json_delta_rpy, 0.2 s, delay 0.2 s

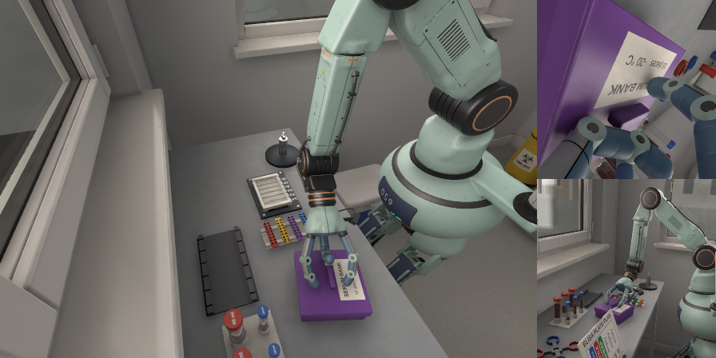R 360 163 57, 17 75 -64, 26 59 77, 48, tips 0 26 99, 31 12 150, -33 17 149. Base. Camera 565 368 595, -23 -68 -69, -95 32 -1

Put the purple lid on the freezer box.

{"arm": {"position": {"x": -0.1, "y": 0.3, "z": 0.9}, "grip": 0.20, "thumb": {"thumb_x": 0.0, "thumb_y": 0.1, "thumb_z": -1.3}, "index": {"index_x": -3.9, "index_y": -1.1, "index_z": -0.9}, "middle": {"middle_x": 11.7, "middle_y": -5.4, "middle_z": -4.0}}}
